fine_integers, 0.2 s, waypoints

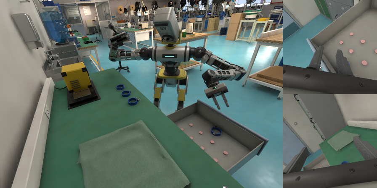R 412 -272 529, 91 41 -7, 38 -89 -26, 110. L 494 341 195, 79 34 -52, 4 -86 -51, 32. Camera 1163 120 663, -80 -30 -52, -30 95 -8
41171,-27204,52871,-20067,-1620,-17693,11000,49401,34096,19465,-23605,2696,-11633,3168

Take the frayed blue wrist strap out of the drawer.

41180,-27223,52868,-20068,-1624,-17685,11000,49993,32938,17268,-24219,1195,-11366,3168
